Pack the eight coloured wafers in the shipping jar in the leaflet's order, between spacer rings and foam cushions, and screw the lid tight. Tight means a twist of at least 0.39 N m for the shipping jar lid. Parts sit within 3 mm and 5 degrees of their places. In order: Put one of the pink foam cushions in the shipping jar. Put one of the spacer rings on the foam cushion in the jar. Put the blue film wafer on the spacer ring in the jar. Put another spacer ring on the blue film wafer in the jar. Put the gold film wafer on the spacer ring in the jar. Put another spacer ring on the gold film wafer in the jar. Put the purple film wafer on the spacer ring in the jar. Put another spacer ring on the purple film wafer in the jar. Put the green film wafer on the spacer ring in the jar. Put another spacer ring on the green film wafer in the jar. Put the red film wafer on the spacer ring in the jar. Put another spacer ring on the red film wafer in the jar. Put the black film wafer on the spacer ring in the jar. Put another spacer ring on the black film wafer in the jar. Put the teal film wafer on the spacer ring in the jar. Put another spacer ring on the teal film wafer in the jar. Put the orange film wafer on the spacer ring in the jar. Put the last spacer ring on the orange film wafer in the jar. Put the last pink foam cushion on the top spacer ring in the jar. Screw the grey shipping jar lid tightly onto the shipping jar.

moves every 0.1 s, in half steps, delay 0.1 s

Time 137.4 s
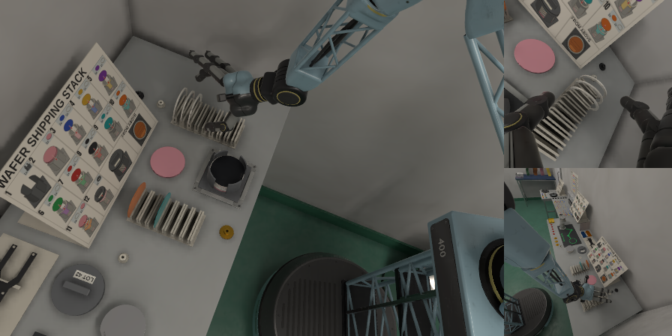C562 R507712405434572523480454586111t500432676i530624657m500566678r470625657e580552361

R481508540436570524500
R484520530449558520500
R490548517467538513500e515556540
R494572509483518507500e493566532
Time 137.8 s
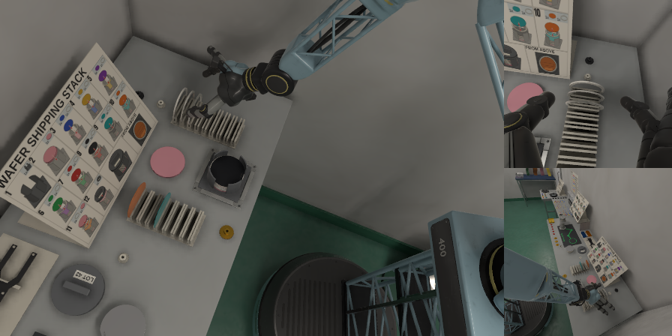C562 R503715413434571525530495595111t500432676i530624657m500566678r470625657e594559375

R497586502493506505500
R500582500
R502564499
R500540500
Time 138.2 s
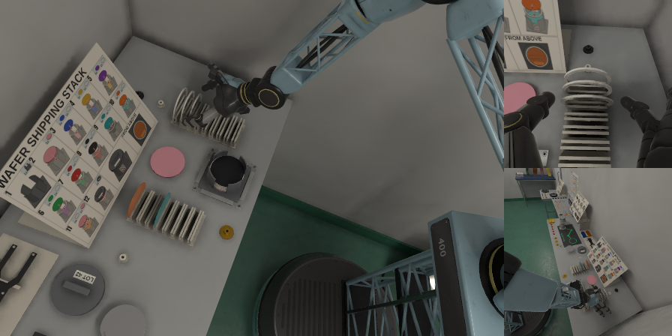C562 R502731414434571524534500594111t500432676i530624657m500566678r470625657e592574381

R502518499
hold
hold
hold
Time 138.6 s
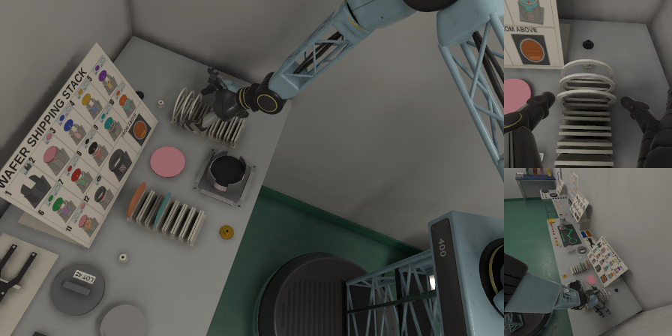C562 R502735414434571524534500594111t500432676i530624657m500566678r470625657e590579382

R499504498t500503500m500497500
R499508498t500505500m500494500
hold
Rm500494500
